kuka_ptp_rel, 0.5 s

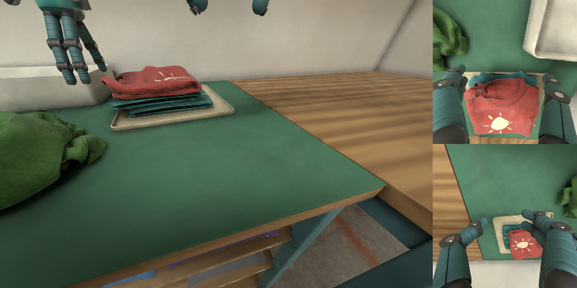R joints 117 40 -63 109 98 -99 -16, 407 15 189, 8 3 -100, -38 93 -1, 56, tips 0 -37 145, 12 36 147, -12 36 147. L joints 89 79 -57 99 -87 93 64, 516 323 95, -1 0 -100, 92 40 -1, 126, tips 0 76 146, 12 -74 146, -12 -74 146. Torso joints 405. Base. Head 6 36. Camera 186 9 148, 81 8 -58, 10 -100 0

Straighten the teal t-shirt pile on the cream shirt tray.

R: GRIP(55.7)
L: PTP_REL {A1 -2.41, A2 -0.38, A3 -0.68, A4 0.96, A5 -1.59, A6 -2.60, A7 0.58}
